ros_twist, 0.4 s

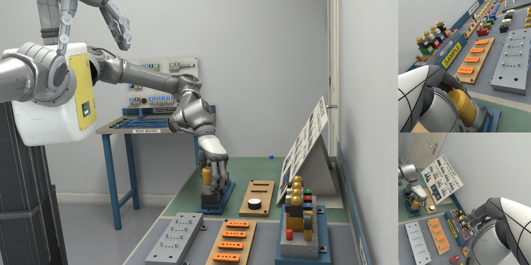R 264 -422 522, 0 0 -100, 94 34 0, 104, tips 9 -10 133, 25 112 135, 7 113 135, -11 113 131. L 483 -92 81, -12 -7 -99, -52 86 0, 44, tips 13 -19 134, 26 -80 135, 6 -80 136, -11 -47 60. Base. Camera 464 -1282 535, 0 97 -24, 100 -2 -8

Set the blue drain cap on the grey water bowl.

right_twist: {linear: {x: 0.000, y: 0.000, z: 0.000}, angular: {x: 0.00, y: 0.00, z: 0.00}}
right_gripper: {position: 0.104}
right_thumb: {thumb_x: 0.000, thumb_y: 0.000, thumb_z: 0.000}
right_index: {index_x: 0.000, index_y: 0.000, index_z: 0.000}
right_middle: {middle_x: 0.000, middle_y: 0.000, middle_z: 0.000}
right_ring: {ring_x: 0.000, ring_y: 0.000, ring_z: 0.000}
left_twist: {linear: {x: 0.000, y: -0.001, z: 0.023}, angular: {x: 0.01, y: 0.01, z: 0.04}}
left_gripper: {position: 0.053}
left_thumb: {thumb_x: -0.001, thumb_y: 0.008, thumb_z: 0.000}
left_index: {index_x: 0.000, index_y: -0.011, index_z: 0.000}
left_middle: {middle_x: 0.000, middle_y: -0.011, middle_z: 0.000}
left_ring: {ring_x: 0.000, ring_y: 0.006, ring_z: 0.017}
cmd_vel: {linear: {x: 0.000, y: 0.000}, angular: {z: 0.000}}
